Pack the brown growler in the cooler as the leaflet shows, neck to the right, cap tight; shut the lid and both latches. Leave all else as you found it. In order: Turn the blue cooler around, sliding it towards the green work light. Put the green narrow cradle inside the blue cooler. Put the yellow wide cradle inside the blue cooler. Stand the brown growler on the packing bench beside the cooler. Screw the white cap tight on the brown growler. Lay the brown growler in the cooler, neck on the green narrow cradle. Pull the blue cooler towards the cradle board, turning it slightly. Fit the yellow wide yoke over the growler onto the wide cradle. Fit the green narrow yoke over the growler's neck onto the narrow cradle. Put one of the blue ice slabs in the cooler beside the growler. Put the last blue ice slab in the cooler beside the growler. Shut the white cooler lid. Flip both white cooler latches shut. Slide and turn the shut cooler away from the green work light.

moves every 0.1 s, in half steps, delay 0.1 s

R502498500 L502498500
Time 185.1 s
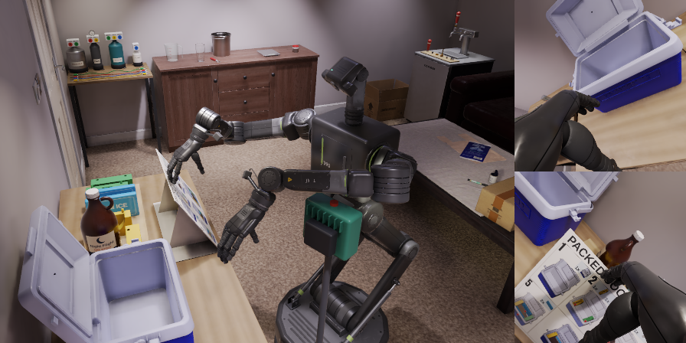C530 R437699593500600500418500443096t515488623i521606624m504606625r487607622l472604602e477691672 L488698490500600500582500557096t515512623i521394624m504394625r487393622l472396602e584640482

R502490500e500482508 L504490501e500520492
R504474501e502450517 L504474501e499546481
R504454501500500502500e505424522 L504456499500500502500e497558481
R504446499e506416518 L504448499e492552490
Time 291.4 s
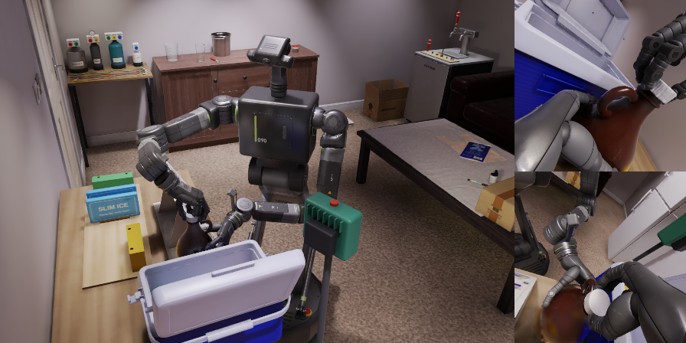C530 R449701532500600500600500505033t515522624i524570625m506569625r490540560l479540554e408666600 L451729533407520468468502595096t518517620i524391623m505388623r488388618l473395602e563730583

R504496501500516500500r500501497l500501498 L500524510t496473504m499510502r500502501l499503502
R504496501500532500500 L500528510t494474504i496518505m498509502l498504502e503502503
R504498501498548500500 Lt496476504i497519505m498511502l498503502
R504498499498562500500r499501498l500501499 Lt496477503i496519505m498512502l498501501
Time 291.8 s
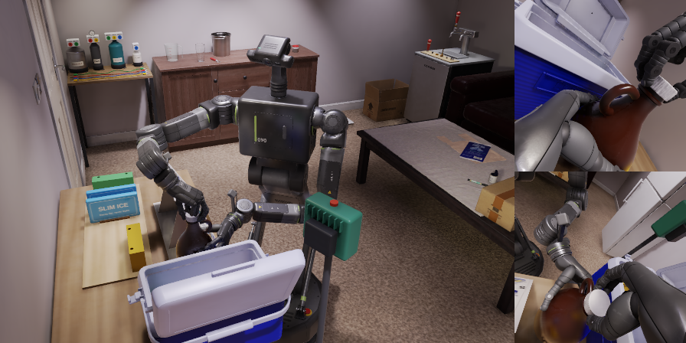C530 R449701532500600500599500486033t515521624i524569625m506569625r490541558l479541552e404666604 L451730533407520469469503595096t521516621i525390623m506388623r488387618l473396602e564730583

R505496497498574500500e460494552 Lt495479503i496518505l499500500
R507496498500582500500 Lt494480503i495517505m498511502l499501501
R507496496498584500500 L506524501t494481503
R508496494498586500500 Lt494482503i495516505
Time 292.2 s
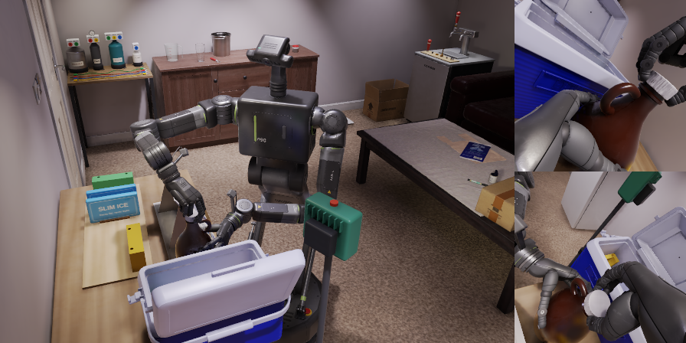C530 R448701533499600501577501437033t514520624i524568625m506568625r490542556l478541551e397665614 L450730534407520469469503595096t523515621i526390622m507387623r488387618l473395602e564730583

R508496494498586500500i498487496m499488496r500501499l500500499 Lt493483503m497511502
R508496494498586500500
R508496494498586500500e498480501 Lt492484503i494516505m497510502
R508498494498586500500e505482489 Lt492484503
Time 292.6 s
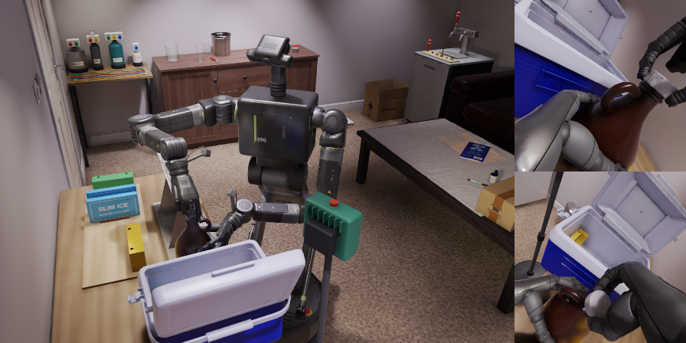C530 R449701533499600501528501404033t512520624i524568625m505569625r490543556l478541551e395661617 L450730535407520470470503595096t524516621i527389622m507388623r488388618l472396602e564731583

R508498492498588500500t508534489e515486473 Lt492484503
R506498491498586500500e524490461
R506498491498582500500
R506498493498574500500
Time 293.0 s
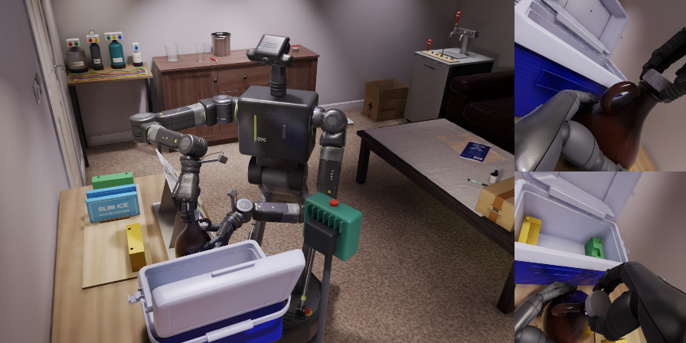C530 R449701533500600501470501405032t512521624i524568625m505569625r490543556l478541551e399659610 L450730535407519470470502595096t526517621i526390623m507388623r488389619l472396602e564730583

R506498493498560501500
R504500493500542502500t510533489i497487496
R504500493500524500500
R504500493500512500500
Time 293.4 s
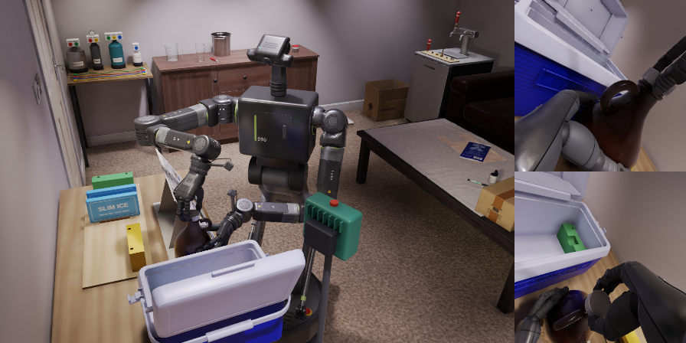C530 R449701533500600500442500419033t514521624i523569625m505569625r490543556l478541551e404659604 L450730535406519470470502595096t529517620i526390623m506389623r488389619l472396602e564730583

Rt508534488i498485495
hold
hold
R501500496
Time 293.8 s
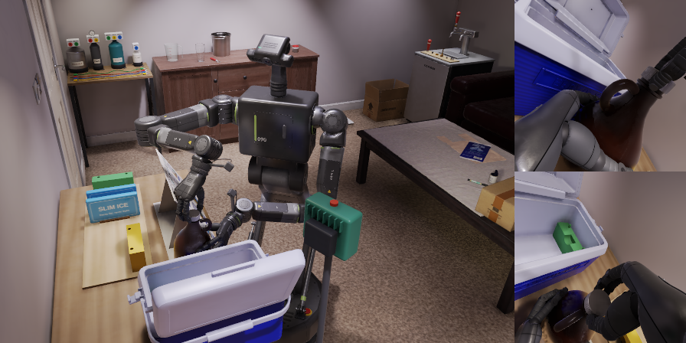C530 R449700533500600500440500420033t516521624i523570625m505569625r490543556l478541551e404659603 L450730535406519470470501595096t531517620i526391623m506390624r488390619l472396602e563730583

Rt504534489
R501502494
hold
Rt502530491i499485496m501489496
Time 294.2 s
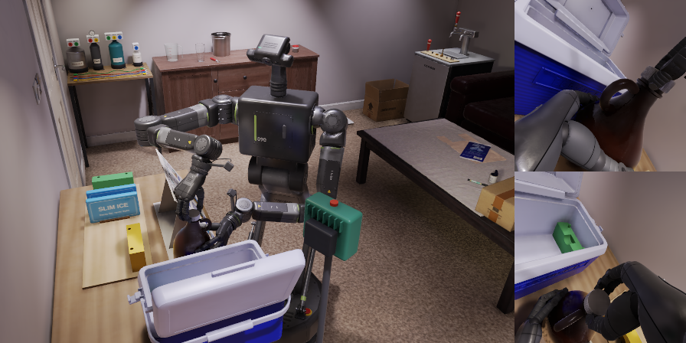C530 R449700533500600500440500420033t517521624i523570625m505569625r490543556l478541551e404659603 L449730535406519471470501595096t531518620i526391623m506390624r488390619l472396602e563730583

Rt501514497i500493499m501495499
Rt500500499i500501500m500500501
R503504495t500499500m499501500
Rt500499500i499502500m499502500
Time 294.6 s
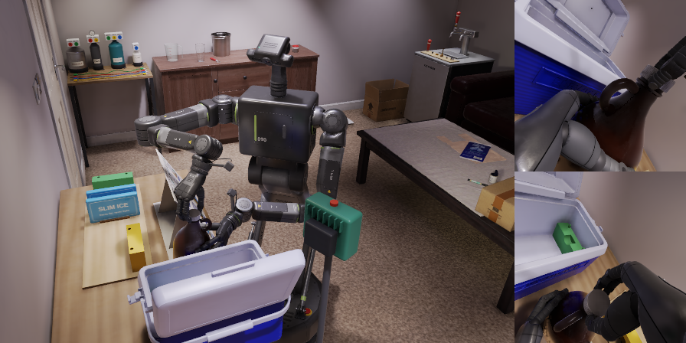C530 R449700533500600500440500420037t516519624i523571625m505570625r490543556l478541551e404659603 L449730536406519471470500596096t532518620i525392623m505391624r488390619l472396602e563730584

Rt500499500i500503500m500503500
Rt501498500i500504500m500504500
Rt500492500i500510500m501509500r500499504l501499503
Rt499492500i501508500m501509500l500499503
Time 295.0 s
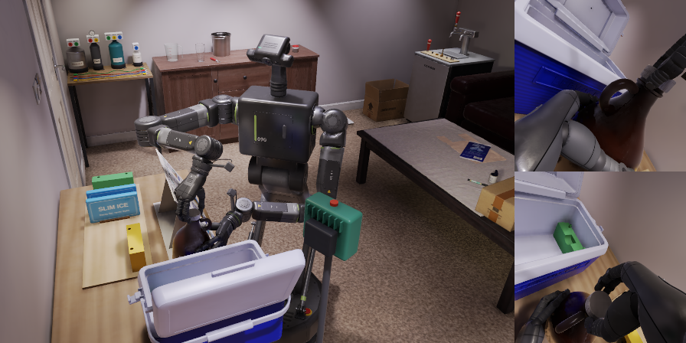C530 R450701533500600500440500420045t517515624i523576625m505575625r490542556l478541551e404659603 L449730536406519471471500596096t532519620i525393624m505391624r488390619l472396602e563730584

Rt499496500i501505500r500498507l501498506
Rt499500500r500499504l500499503
R501500496500490500500m501501500r500500502 Lt484482504
R501500496500474500500r500500502l500500502
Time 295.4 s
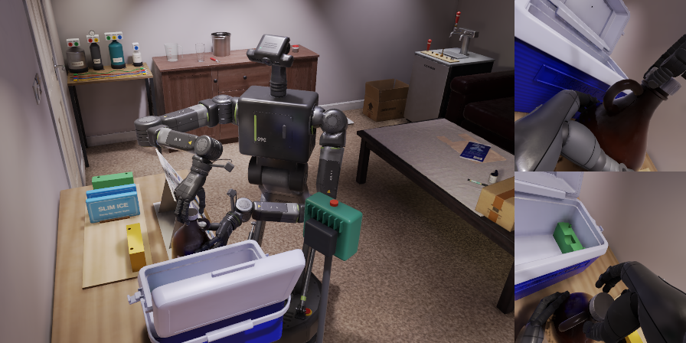C530 R449701533500600500442500418055t515511624i524581625m506581625r490541562l478539556e404659604 L449731536406519471471500596096t532520619i523394624m505392624r488390619l472396602e563730584

R500500498500456500500t500501500
R502500499500442500500r500500502 L515518483
R502500499500430500500r500500502l501500502
R501500496500420500500r500500502 Lt485484504i499508502
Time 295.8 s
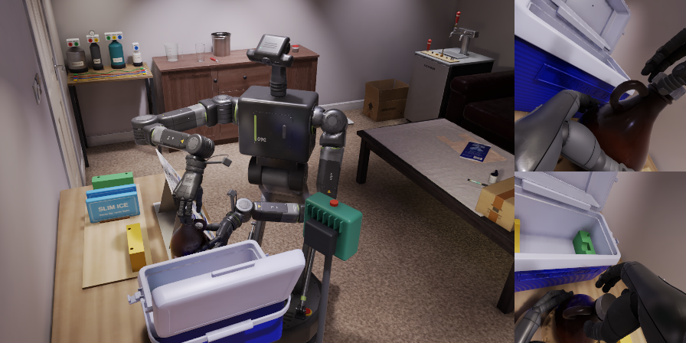C530 R450701533500600500477500403054t515512624i524581625m507581625r490541564l478539558e399660611 L450732537406520472471499596096t530519619i522397625m504395624r488390619l472396602e564731584

R501500496500416498500e475502543 Lt487488503i499504501m500501500l500499500
R500502494500416498500 Lt490492502i499502501m500499500r500499500
R500502494500416500500 Lt491493501i498501500
R501502496500414500500 Lt492494501i498501500m499499500l500501501
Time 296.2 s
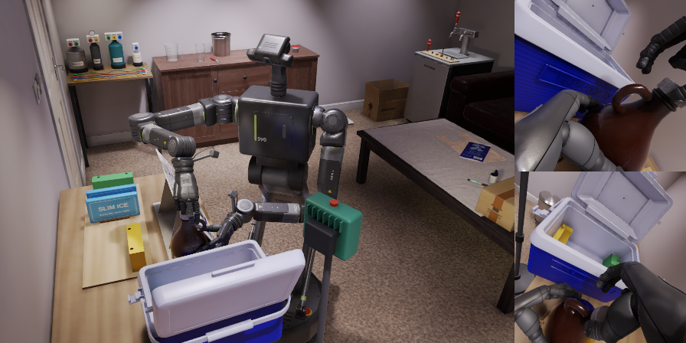C530 R450701533500600500535500406054t517512624i524581625m507581625r490541566l479539559e395661617 L450732536406520471471500596096t526521619i522398625m504394624r488389619l472397603e564730584

R499500496500414500500t497501500 Lt492492502l500501501
R498502493500414500500 Lt492492503i499498500m500499500
R496502493500412500500t491502500
R496504493500412500500t490503500
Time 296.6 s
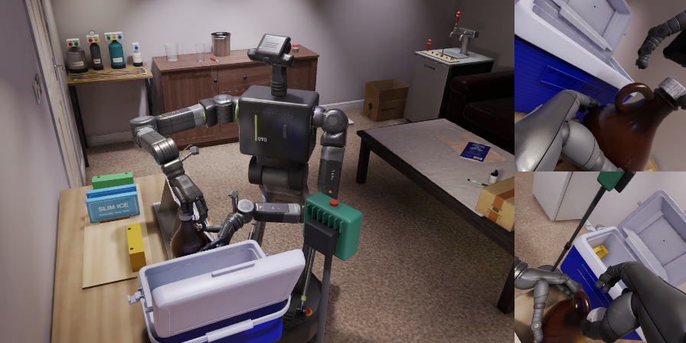C530 R450700533500600500581500442055t521511624i524581625m507581625r490541566l479539559e397664613 L451732535406520471470499595096t527520619i521396625m504393625r488389619l473399604e564730584

R498506493500422500500t489503499 Lt491495502i499502501
R501504496500436500500t488503499 Lt492497501
R501504496502448500500e528494464 Lt494497501i499505502
R500504498502458500500t490500500 Lt498495501i498507502m500502501l500501501
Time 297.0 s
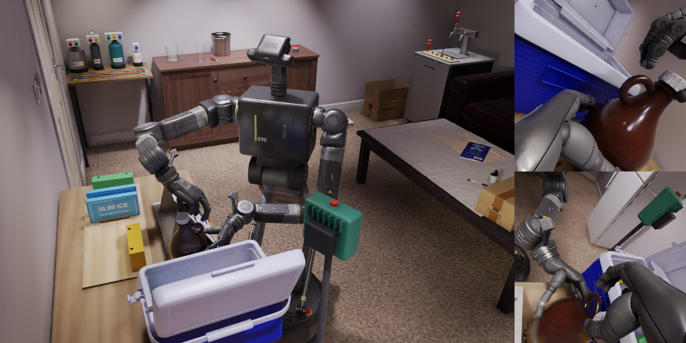C530 R450700533501600500599499484051t516514624i524581625m507581625r490541566l479539559e403666605 L451733534407521470469500595096t521518620i521393624m504393624r488389619l473399604e564730584

R500502498501472502500t491499500
R502500499500486502500
Rt493499499 Li499508502l499499499
Rt493499499
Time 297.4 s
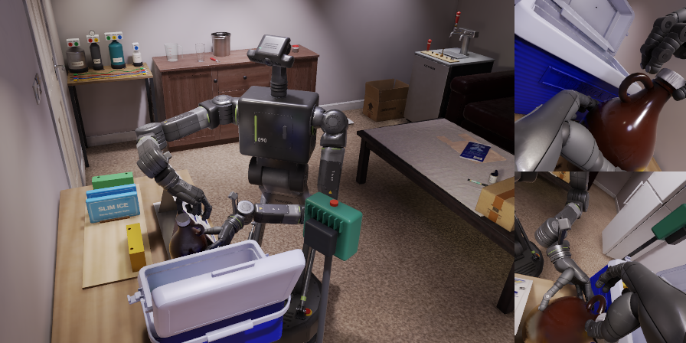C530 R450701533500600499600500497052t514514624i524581625m507581625r490541566l479539559e405665603 L451733534407521469469500595096t524518620i520394624m504394625r488389619l472400604e564731584

Lm499501500l499494497
Rt498504500i500496500m500496500 Lm500501500l500493496
Rt501510500i500490500m500491500 Ll500495497
Rt501512500i500488500m500488500 Li499506502l500501501
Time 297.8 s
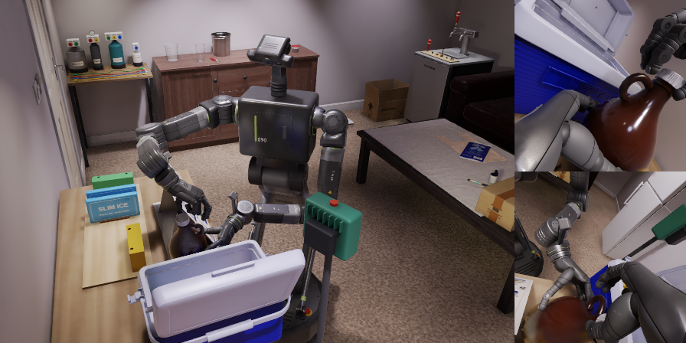C530 R449701533500600499600500497047t515515625i524577625m507577625r490541566l479539559e405665603 L451733534407521470469500595096t524519619i520395624m504395625r488389619l472395602e564731584

Rt499511500i500488500m500488500 Ll500501501
Rt498511500i500495500m500495500
Rt498509499i500495500m500495500
Rt498506498m500497499 Ll500501500
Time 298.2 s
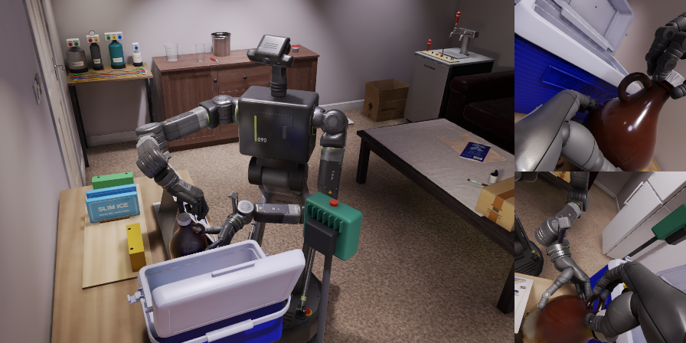C530 R449701533500600499600500497028t518524625i524567625m506567625r490541566l479539559e405665603 L451733535407520470469500595096t524519619i519395624m504395625r488389619l472397603e564731584

Rt498516495i499491498m499491497r500500498l500500498
Rt499524492i498488496m499488495r500500497 Ll500501501
Rt499521494m499490497r500500497l501500497 Ll499501501
R502500499502500500500t498510497i499496499m500496499r500500497
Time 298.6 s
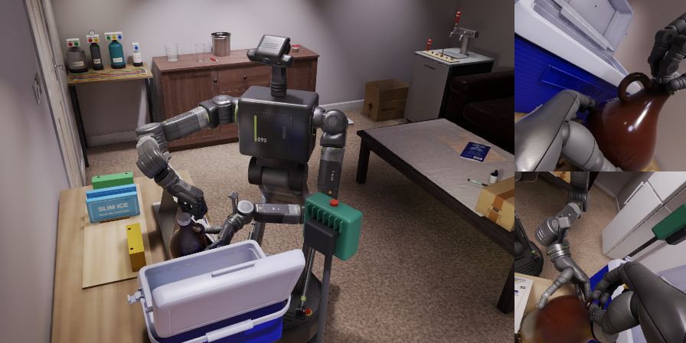C530 R449701533500600499600500497000t519544619i522555622m506555621r490541563l479539557e405665603 L451733535407520470470500595096t524519619i519395625m504395625r488389619l473399604e564731584

Rt496484506i502509503m501509504r500500502l500500502
Rt495480506r500500502l500500502
Rt495479505i501507502
R502500499501504502500t495486502m500503501r500500502l500500501 Li500504501
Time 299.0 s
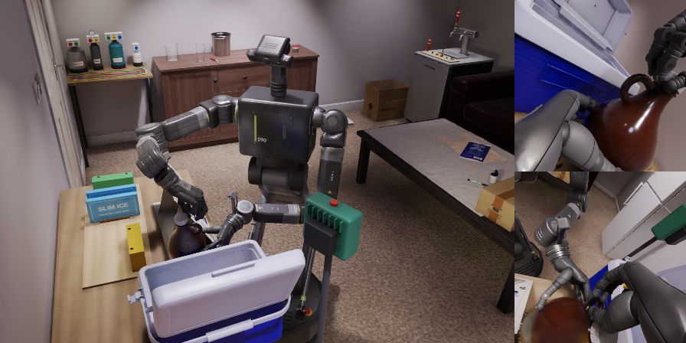C530 R450701533501600500600499497019t516529625i524564625m506563625r490540564l479539558e405665602 L451733535407520470470500595096t525519619i519397625m504395625r488389619l472401605e564731584

R502500499501518502500l500500501
R500502498502536500500
R498502500502552500500t497497500
R498500500500564500500t497499500 Lt496493502i499501500
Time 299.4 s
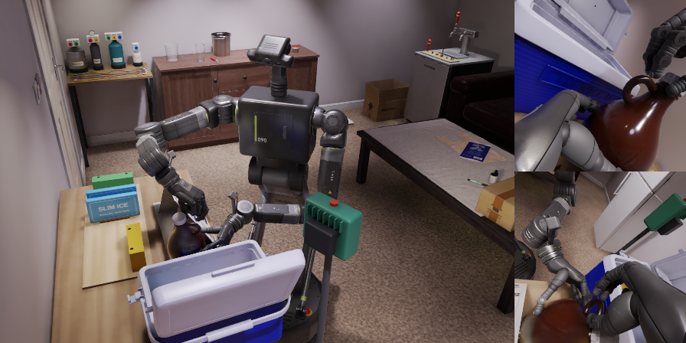C530 R450701533500600500597500475026t514523625i523564625m506564625r490540566l479539559e402666607 L451733535407520471470500595096t524520619i520399626m504395625r488389619l472401605e564731584

R500500500500574502500t498501500
R502498500500576500500t499502500e470484544
R502498499500562500500t502505499
R502498499500544500500t503506499
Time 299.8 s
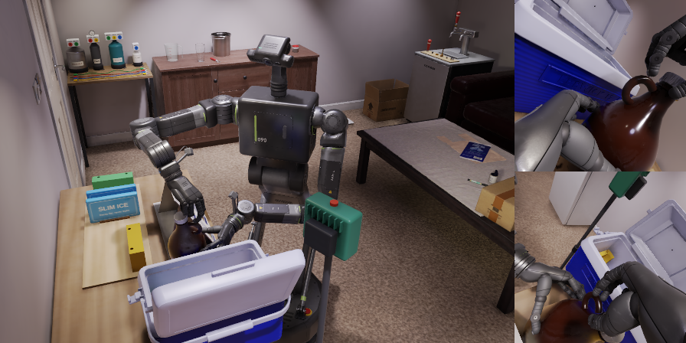C530 R449701533500600500573500432024t513524625i523564625m506564625r490540566l479539559e396663615 L451733535407520471470500595096t523520619i519399626m504395625r488389619l472401605e565731584

R502500499500530500500
R500500498500526500500
R500500498500524500500
R503500497500522500500
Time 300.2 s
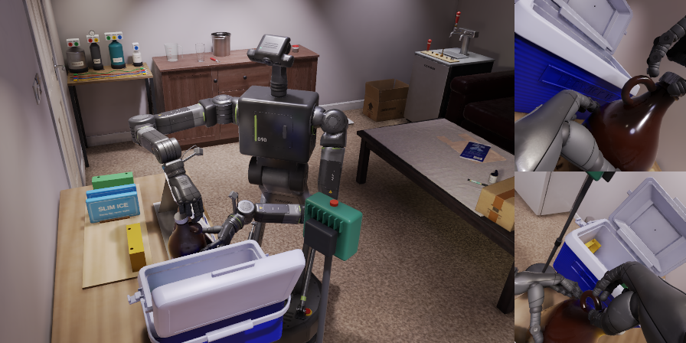C530 R449701533500600500559500419020t515529625i523564625m506564625r490540566l479539559e395662617 L451733535407520471470500596096t523520619i519399626m504395625r488389619l472401605e565731584

R502500499500524500500
R502500499500524500500
R500500498500524500500
R500500498502524500500
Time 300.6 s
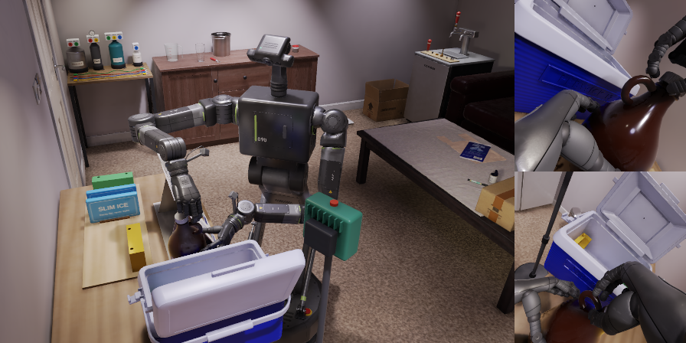C530 R450701533500600499544499410020t515529625i523564625m506564625r490540566l479539559e395662618 L451733535407520471470500596096t522520619i519399626m504395625r488389619l472401605e565731584

R500498498502524500500
R503498497500522500500e500488498
R503498497500522500500
R500500498500524500500
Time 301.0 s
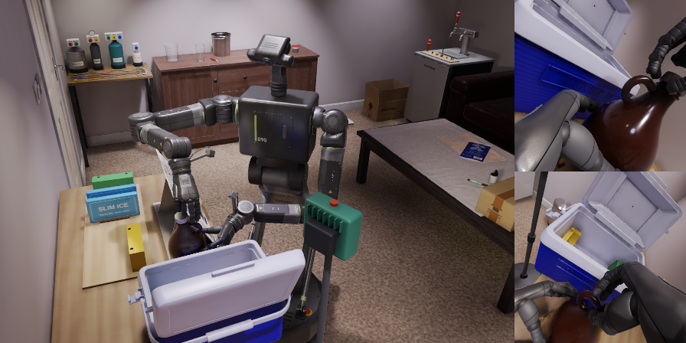C530 R449701533500600500529500404020t515529625i523564625m506564625r490540566l479539559e395660618 L451733535407520471470500596096t522520619i519399626m504395625r488389619l472401605e565731584

R502500499500524500500
R502500499500524502500
R502498499500524502500
R502500499500524500500
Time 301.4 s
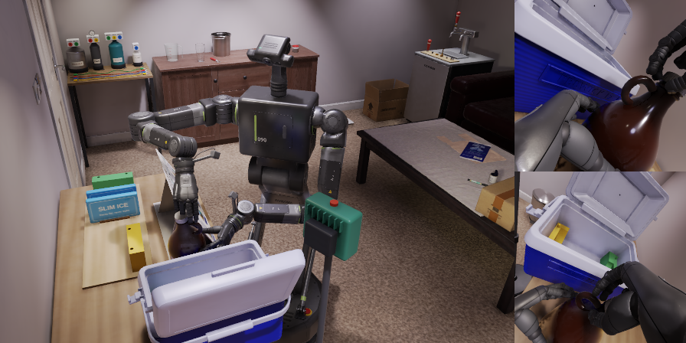C530 R449701533500600500512500401020t515529625i523564625m506564625r490540566l479539559e395659617 L451733535406521471470500596096t522520619i519399626m504395625r488389619l472401605e565731584

R500500498500524500500
R502500499502522500500
R502498499502524500500
R503500497500524500500
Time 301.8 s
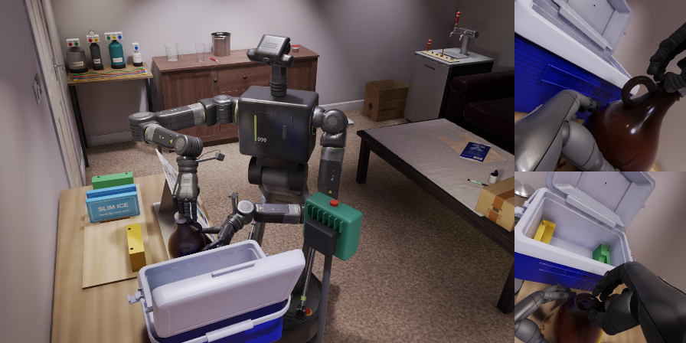C530 R450701533500600500492500400020t515529625i523564625m506565625r490540566l479539559e396659615 L451733535406521471471500596096t521520619i520399626m504395625r488389619l472401605e565731584

R501500496500524500500
R500500498500524500500
R500498498500524500500
R500500498500524502500
